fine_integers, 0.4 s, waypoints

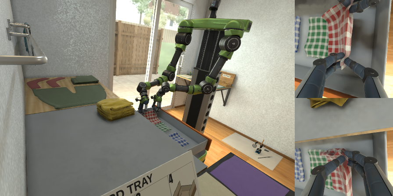R 602 -101 786, 26 24 -93, -8 -96 -27, 0, tips 0 -4 144, 12 9 145, -12 8 145. L 463 -89 786, 33 24 -91, -8 -96 -28, 0, tips 0 7 144, 12 -7 147, -12 -7 145. Base. Camera 1382 752 1382, -64 -67 -36, -75 65 12
60244,-10098,78608,-28501,1637,-3665,0,0,-449,14367,1152,913,14548,-1151,841,14517,46266,-8948,78597,-28344,1782,-4683,0,0,732,14354,1151,-695,14716,-1151,-677,14516,0,0,0

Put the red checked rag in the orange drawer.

60191,-11225,77100,-29170,1550,-3668,0,0,2252,12567,1152,-1411,13397,-1152,-1351,13422,46175,-10056,77118,-28995,1683,-4718,0,0,-2022,12637,1151,2010,13159,-1152,1448,13367,0,-1,0
